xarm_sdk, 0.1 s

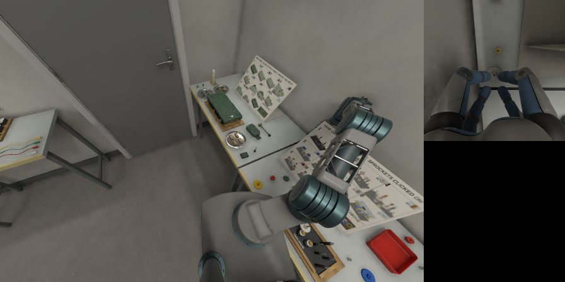R 467 -508 60, 0 0 -100, 41 91 0, 29, tips 0 -24 158, 23 0 158, 0 24 158, -24 0 158. Base. Camera 12 158 756, 58 -4 -82, -7 -100 0
arm.set_servo_cartesian([466.9, -508.4, 60.4, -180.0, -0.1, 155.6])
arm.set_gripper_position(152)
arm.move_thumb(0.0, -23.7, 157.7)
arm.move_index(23.4, 0.0, 157.7)
arm.move_middle(0.0, 24.0, 157.8)
arm.move_ring(-23.6, 0.0, 157.6)
base.move(0.0, 0.0, 0.0)

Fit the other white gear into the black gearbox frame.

arm.set_servo_cartesian([466.7, -509.0, 56.4, -180.0, -0.1, 155.4])
arm.move_thumb(0.0, -23.0, 157.8)
arm.move_index(23.3, 0.0, 157.7)
arm.move_ring(-23.6, 0.0, 157.7)
